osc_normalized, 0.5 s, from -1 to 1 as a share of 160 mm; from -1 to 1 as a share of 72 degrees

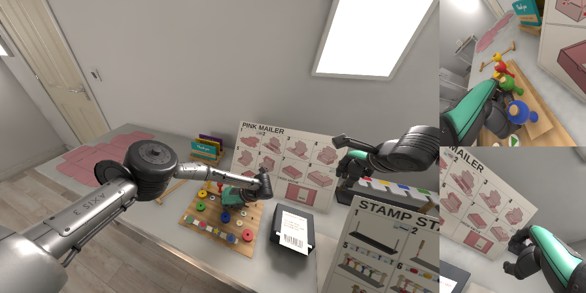R 487 -311 215, 1 1 -100, 95 -31 0, 35, tips 15 22 124, 24 72 125, 6 72 125, -10 40 66, -22 39 60. L 488 25 4, 0 0 -100, -31 -95 0, 8, tips 18 -30 106, 18 -62 108, 6 -44 67, -10 -40 59, -21 -40 54. Base. Head 9 31. Camera 121 13 570, 80 13 -58, 15 -99 -1

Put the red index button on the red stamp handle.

[0.000, 0.000, 0.000, 0.000, 0.000, 0.000, 0.27, 0.000, 0.000, 0.000, 0.000, 0.000, 0.000, 0.000, 0.000, 0.000, 0.000, 0.000, 0.000, 0.000, 0.000, 0.000, 0.004, 0.004, 0.328, 0.000, 0.000, -0.027, 1.00, 0.000, 0.000, 0.000, 0.000, 0.000, 0.000, 0.000, -0.007, -0.025, 0.000, -0.005, -0.008, -0.002, -0.007, -0.009, 0.000, 0.000, 0.000, 0.000, 0.000]
